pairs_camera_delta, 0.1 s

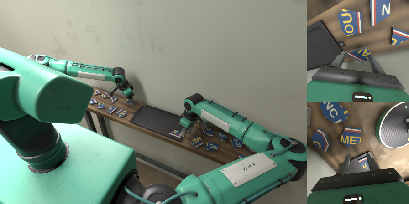R 177 156 907, -2 73 68, -70 48 -53, 54. L -146 -13 1085, 20 62 76, -55 -57 61, 76. Base. Camera 780, 0 -74 -68

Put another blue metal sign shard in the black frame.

R: position x=+60 y=+8 z=-10 rotation rx=+0.9 ry=+14.1 rz=+13.8 | L: position x=+60 y=+15 z=-19 rotation rx=+0.2 ry=-8.7 rz=-8.1 grip=-6 | base forward=+0 left=+0 turn_left=+0.0
